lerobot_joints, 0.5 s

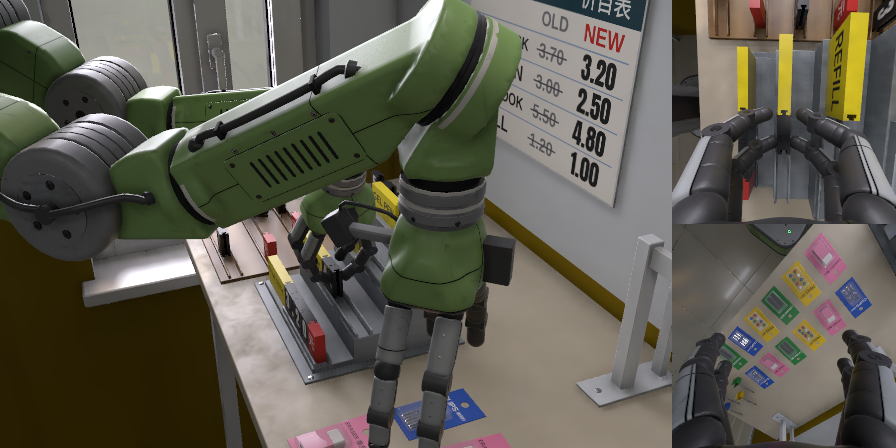R joints 49 -23 85 56 107 163 24, 337 -491 1051, 0 0 -100, 83 56 0, 126, tips 18 -74 147, 18 74 147, -18 74 147, -18 -74 147. L joints -44 30 17 49 115 134 -21, 483 -110 922, 6 29 -95, 98 -22 0, 25, tips 19 20 147, 18 -21 146, -18 -14 145, -18 15 145. Torso joints 808. Base. Camera 30 -833 1429, 48 75 -46, 84 -55 -2
{"right_j1.pos": 48.8, "right_j2.pos": -22.8, "right_j3.pos": 85.1, "right_j4.pos": 55.5, "right_j5.pos": 106.8, "right_j6.pos": 162.8, "right_j7.pos": 24.1, "right_grip.pos": 100, "right_thumb_x.pos": 18.4, "right_thumb_y.pos": -73.8, "right_thumb_z.pos": 146.7, "right_index_x.pos": 18.4, "right_index_y.pos": 73.7, "right_index_z.pos": 146.7, "right_middle_x.pos": -18.4, "right_middle_y.pos": 73.7, "right_middle_z.pos": 146.7, "right_ring_x.pos": -18.4, "right_ring_y.pos": -73.7, "right_ring_z.pos": 146.7, "left_j1.pos": -44.5, "left_j2.pos": 30.4, "left_j3.pos": 17.2, "left_j4.pos": 49.3, "left_j5.pos": 115.3, "left_j6.pos": 133.9, "left_j7.pos": -21.0, "left_grip.pos": 20, "left_thumb_x.pos": 18.6, "left_thumb_y.pos": 20.5, "left_thumb_z.pos": 146.8, "left_index_x.pos": 18.4, "left_index_y.pos": -20.5, "left_index_z.pos": 146.3, "left_middle_x.pos": -18.4, "left_middle_y.pos": -14.1, "left_middle_z.pos": 145.2, "left_ring_x.pos": -18.4, "left_ring_y.pos": 14.8, "left_ring_z.pos": 145.3, "t1.pos": 808.4, "forward.pos": 0.0, "left.pos": 0.0, "turn_left.pos": 0.0}

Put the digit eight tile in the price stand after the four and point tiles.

{"right_j1.pos": 48.8, "right_j2.pos": -22.8, "right_j3.pos": 85.2, "right_j4.pos": 55.5, "right_j5.pos": 106.8, "right_j6.pos": 162.8, "right_j7.pos": 24.1, "right_grip.pos": 100, "right_thumb_x.pos": 18.4, "right_thumb_y.pos": -73.8, "right_thumb_z.pos": 146.7, "right_index_x.pos": 18.4, "right_index_y.pos": 73.6, "right_index_z.pos": 146.7, "right_middle_x.pos": -18.4, "right_middle_y.pos": 73.6, "right_middle_z.pos": 146.7, "right_ring_x.pos": -18.4, "right_ring_y.pos": -73.6, "right_ring_z.pos": 146.7, "left_j1.pos": -44.2, "left_j2.pos": 27.5, "left_j3.pos": 24.7, "left_j4.pos": 49.6, "left_j5.pos": 108.4, "left_j6.pos": 142.9, "left_j7.pos": -28.6, "left_grip.pos": 22, "left_thumb_x.pos": 18.6, "left_thumb_y.pos": 22.3, "left_thumb_z.pos": 146.7, "left_index_x.pos": 18.4, "left_index_y.pos": -20.9, "left_index_z.pos": 146.3, "left_middle_x.pos": -18.4, "left_middle_y.pos": -21.7, "left_middle_z.pos": 146.2, "left_ring_x.pos": -18.4, "left_ring_y.pos": 20.9, "left_ring_z.pos": 146.3, "t1.pos": 808.4, "forward.pos": 0.1, "left.pos": -0.1, "turn_left.pos": 0.0}
